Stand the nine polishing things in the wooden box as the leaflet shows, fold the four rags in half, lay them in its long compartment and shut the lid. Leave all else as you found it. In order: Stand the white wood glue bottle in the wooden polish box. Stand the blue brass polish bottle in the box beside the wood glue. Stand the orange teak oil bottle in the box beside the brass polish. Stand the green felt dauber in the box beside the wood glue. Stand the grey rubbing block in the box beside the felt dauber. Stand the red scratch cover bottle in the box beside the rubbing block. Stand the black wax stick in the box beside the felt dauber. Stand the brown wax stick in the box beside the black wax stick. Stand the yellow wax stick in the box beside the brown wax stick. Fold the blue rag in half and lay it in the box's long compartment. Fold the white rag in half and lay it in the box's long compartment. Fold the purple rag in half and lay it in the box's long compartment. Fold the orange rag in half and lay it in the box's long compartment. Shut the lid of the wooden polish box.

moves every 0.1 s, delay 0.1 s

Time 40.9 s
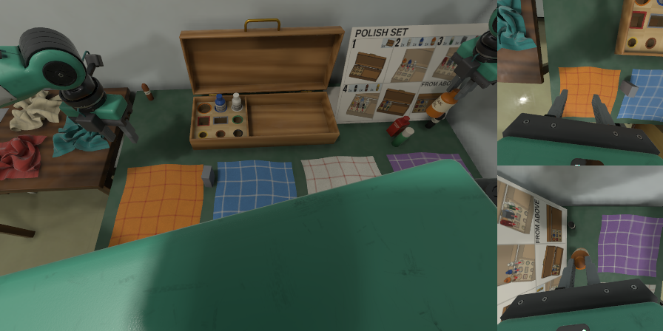C562 R639603364526596507526500403020e658540273 L423605329499600501600501491048e350547271 E485562

R454498506500491500500
R454499506500490501500
R454499505500490501500
R454498505500489500500
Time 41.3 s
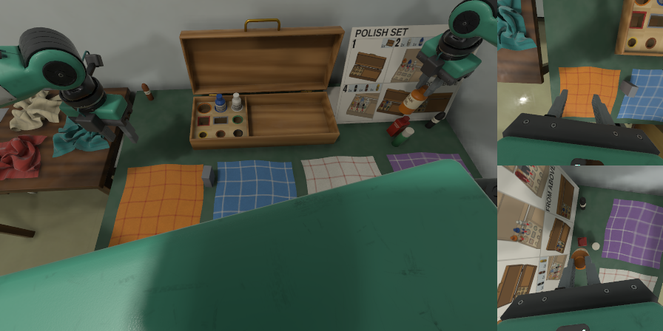C562 R616602368524597510541500409020e655548286 L424605329499600501600501491048e350547271 E485562

R454498506500488500500
R454499506500488500500
R455498506501488500500
R454498505501487500500
